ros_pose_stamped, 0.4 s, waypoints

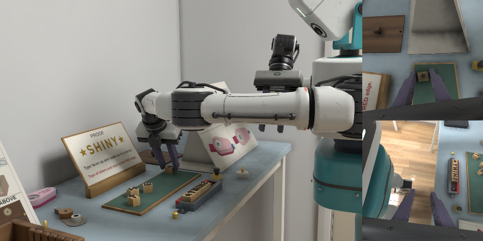R 260 -48 179, 4 50 -87, 100 -8 0, 40. L 581 -56 37, 3 -52 -86, -100 -5 0, 36. Base. Camera 65 996 391, 40 -90 -18, -91 -40 -3
right_pose: {position: {x: 0.2599, y: -0.0482, z: 0.1794}, orientation: {x: -0.711, y: -0.654, z: -0.190, w: 0.176}}
right_gripper: {position: 0.0399}
left_pose: {position: {x: 0.5811, y: -0.0561, z: 0.0367}, orientation: {x: 0.697, y: -0.665, z: 0.196, w: 0.185}}
left_gripper: {position: 0.0359}
base: {forward: 0.0000, left: 0.0000, turn_left: 0.000}

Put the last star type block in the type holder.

left_pose: {position: {x: 0.5810, y: -0.0561, z: 0.0377}, orientation: {x: 0.700, y: -0.662, z: 0.196, w: 0.184}}
left_gripper: {position: 0.0000}
